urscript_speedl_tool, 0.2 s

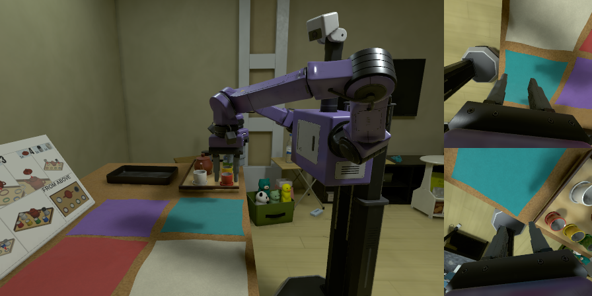R 49 249 881, 5 100 4, -64 0 77, 45. L 11 243 692, 0 100 0, -100 0 8, 45. Base. Camera 410, 0 22 98, 100 1 0

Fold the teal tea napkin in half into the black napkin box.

speedl(in_tool([0.009, 0.027, -0.010, -0.01, 0.09, -1.04]), a=5) # right
rq_move(133) # right
speedl(in_tool([0.000, 0.000, 0.000, 0.00, 0.00, 0.00]), a=5) # left
rq_move(134) # left
set_base([0.000, 0.000, 0.00])
